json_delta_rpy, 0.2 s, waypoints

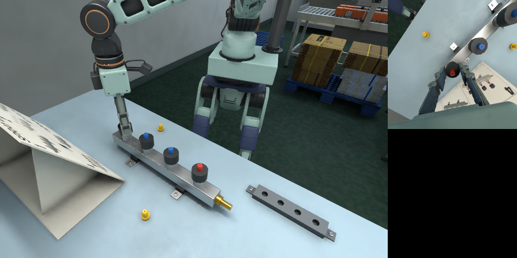R 524 -235 107, 0 1 -100, 76 65 1, 39. Base. Camera 931 101 496, -74 -23 -63, -31 95 3

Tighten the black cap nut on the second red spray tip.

{"arm": {"position": {"x": -2.2, "y": -5.5, "z": -0.1}, "rotation": {"roll": -0.6, "pitch": 0.3, "yaw": -3.1}, "grip": 0.21}, "base": {"forward": -0.1, "left": 0.0, "turn_left": 0.0}}
